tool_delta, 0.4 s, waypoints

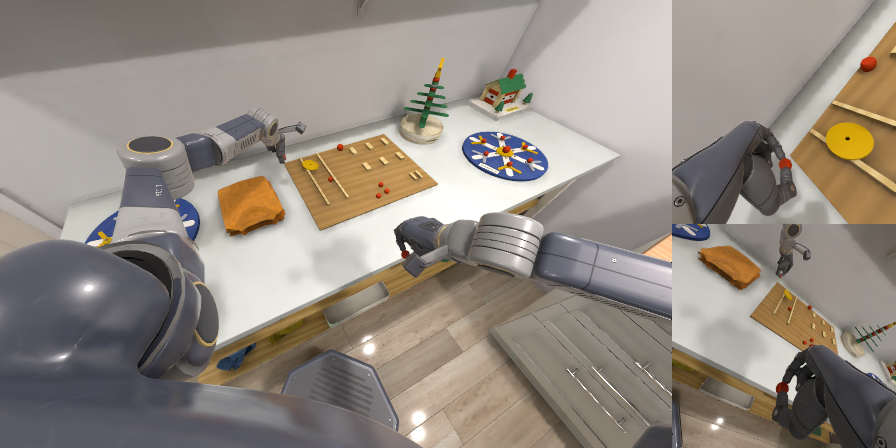R 159 451 249, 0 100 0, -34 0 94, 5, tips 17 32 107, 18 60 108, 6 46 63, -10 43 56, -22 42 51. L -200 531 702, 0 100 0, 12 0 -99, 5, tips 18 -32 107, 18 -60 108, 7 -45 63, -10 -42 56, -22 -42 51. Base. Head 20 53. Camera 583, 0 80 60, 100 0 0

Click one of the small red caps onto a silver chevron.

R500500500500500500495t500504497i501494496m500499501r500500500l501499501 L407537483499500492495t500496497i501505497m500500500r500498499l501501501 B500500500 E499500
